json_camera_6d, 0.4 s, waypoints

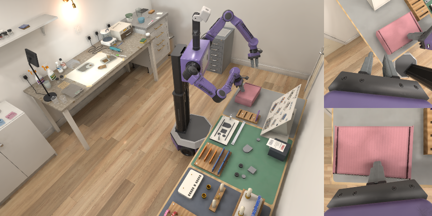R 743 -162 2019, 51 73 45, -41 67 -62, 0. L 861 -390 2039, 20 94 29, -97 22 -7, 30. Base. Camera 1461, -11 -71 -70
{"right": {"position": [0.743, -0.162, 2.019], "rotation": [0.756, -0.133, -0.641, -0.408, 0.671, -0.620], "gripper": 0.000}, "left": {"position": [0.861, -0.390, 2.039], "rotation": [0.129, 0.267, -0.955, -0.972, 0.224, -0.068], "gripper": 0.030}, "base": [0.000, 0.000, 0.000]}

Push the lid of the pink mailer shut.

{"right": {"position": [0.741, -0.173, 2.003], "rotation": [0.762, -0.138, -0.633, -0.401, 0.667, -0.628], "gripper": 0.000}, "left": {"position": [0.862, -0.375, 2.040], "rotation": [0.047, 0.299, -0.953, -0.987, 0.159, 0.001], "gripper": 0.030}, "base": [0.000, 0.000, 0.000]}
